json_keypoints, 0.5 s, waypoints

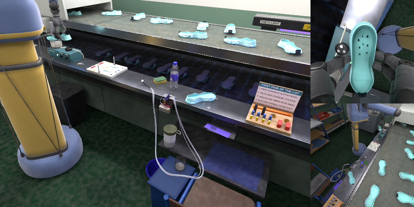R 475 -289 1002, -1 0 -100, -87 49 0, 57, tips 0 -40 170, 15 39 170, -15 39 170. Base. Camera -1675 -420 1562, 78 -30 -55, -35 -94 1
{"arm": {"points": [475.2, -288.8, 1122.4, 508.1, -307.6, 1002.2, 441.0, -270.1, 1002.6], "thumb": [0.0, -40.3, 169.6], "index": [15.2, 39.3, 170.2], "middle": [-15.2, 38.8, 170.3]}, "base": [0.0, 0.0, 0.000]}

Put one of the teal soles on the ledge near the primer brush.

{"arm": {"points": [475.5, -289.0, 1122.4, 501.9, -304.1, 1002.3, 447.8, -273.8, 1002.6], "thumb": [0.0, -35.6, 168.6], "index": [15.2, 34.6, 169.0], "middle": [-15.2, 35.0, 169.4]}, "base": [28.7, 29.7, -0.276]}
